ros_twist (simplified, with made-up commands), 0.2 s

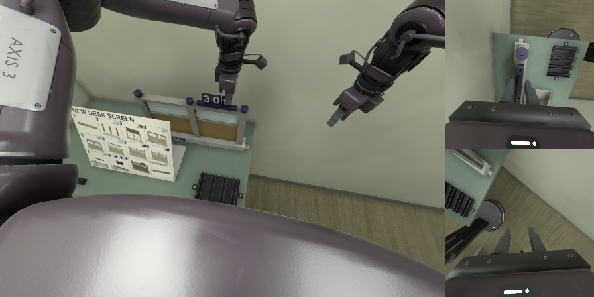R 508 -271 358, 0 -1 -100, 65 -76 0, 38. L 564 75 323, 0 0 -100, -100 0 0, 22. Base. Camera 122 11 771, 47 9 -88, 19 -98 0

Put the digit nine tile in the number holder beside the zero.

right_twist: {linear: {x: 0.000, y: 0.000, z: 0.000}, angular: {x: 0.00, y: 0.00, z: 0.00}}
right_gripper: {position: 0.038}
left_twist: {linear: {x: 0.002, y: -0.001, z: 0.138}, angular: {x: 0.00, y: 0.00, z: 0.00}}
left_gripper: {position: 0.062}
cmd_vel: {linear: {x: 0.000, y: 0.000}, angular: {z: 0.00}}
